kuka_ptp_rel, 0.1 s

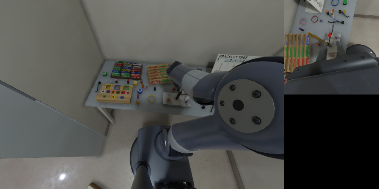R joints 0 4 119 -45 53 97, 368 -126 267, 21 -57 -80, -94 -34 0, 33. Torso joints 510. Base. Camera 10 153 742, 54 -1 -84, -1 -100 0

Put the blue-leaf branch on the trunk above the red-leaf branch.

PTP_REL {A1 5.26, A2 -3.82, A3 0.59, A4 3.14, A5 -2.43, A6 -10.74}
GRIP(35.6)
